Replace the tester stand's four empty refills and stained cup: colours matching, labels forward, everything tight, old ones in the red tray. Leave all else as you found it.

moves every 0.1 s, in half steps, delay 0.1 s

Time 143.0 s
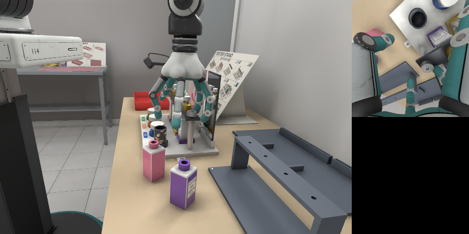C520 R504544378500600500598500518101t500442647i611464631m535549647r466547647l389464631e438405394

R457498476i502499498m498497500
R467498461m496494500
R483498452m492493500
R507498459i501500499m491495500
R531498481m496499500
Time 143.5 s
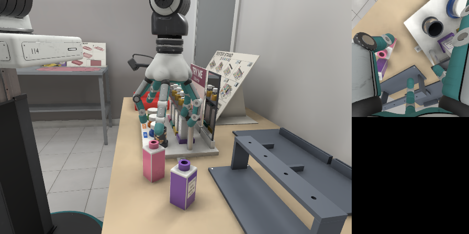C520 R497544370500600500598500519100t500441647i613463629m535546647r466547647l389464631e434403391

R540498505m500501500
R537498525m502502500
R522498536i502499498
R503498539m508504501
R484498534m509505501
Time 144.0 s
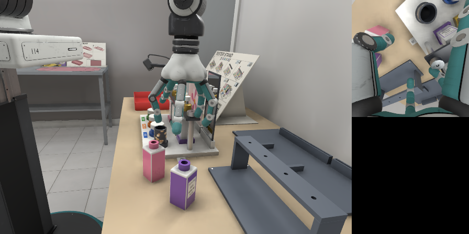C520 R505544373500600500598500518096t500441647i611464631m527545646r466547647l389464631e439406392

R468498525i501500499m512501500
R459498504
R459498479m504493500
R469498460m500493500
R483500452m495492500
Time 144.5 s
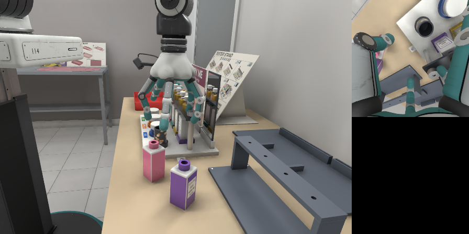C520 R498544375500600500598500518106t500441647i613463629m543552646r466547647l389464631e435403394

R506498460m494492500
R527498483m494497500
R538498506m496501500
R540498526m499504500
R527500536m502509501
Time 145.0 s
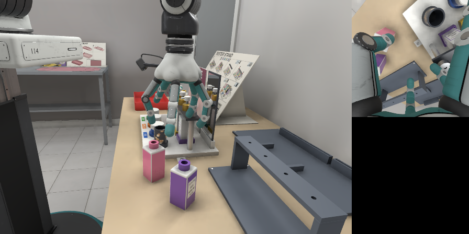C520 R503544370500600500598500518094t500441647i613463629m530537646r466547647l389464631e437405390

R506502540m508512502
R483500535m511511502
R466498526m511508501
R457498505m508502500
R457498480m504496500
